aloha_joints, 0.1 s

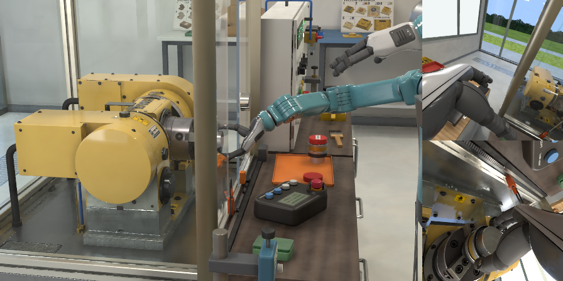R joints 78 40 -72 95 -150 46 97, 708 -177 199, 99 -13 1, 9 64 -77, 69, tips 15 5 124, 22 89 126, 4 89 125. L joints 114 81 -37 117 97 -94 95, 401 333 519, 44 -67 -60, -82 -57 4, 96, tips 15 12 123, 21 -106 124, 4 -106 125. Torso joints 255. Base. Camera 628 1638 750, 5 -96 -29, -100 -5 -1
[1.983, 1.406, -0.642, 2.039, 1.692, -1.642, 1.655, 1.00, 0.015, 0.012, 0.123, 0.021, -0.106, 0.124, 0.004, -0.106, 0.125, 1.361, 0.690, -1.248, 1.667, -2.614, 0.807, 1.685, 0.72, 0.015, 0.005, 0.124, 0.022, 0.089, 0.126, 0.004, 0.089, 0.125, 0.255, 0.000, 0.000, 0.000]

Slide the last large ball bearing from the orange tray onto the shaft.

[1.982, 1.407, -0.642, 2.040, 1.692, -1.642, 1.655, 1.00, 0.015, 0.012, 0.123, 0.021, -0.106, 0.124, 0.004, -0.106, 0.125, 1.358, 0.702, -1.253, 1.697, -2.628, 0.820, 1.706, 0.78, 0.015, 0.000, 0.124, 0.022, 0.095, 0.126, 0.004, 0.094, 0.125, 0.256, 0.000, 0.000, 0.000]
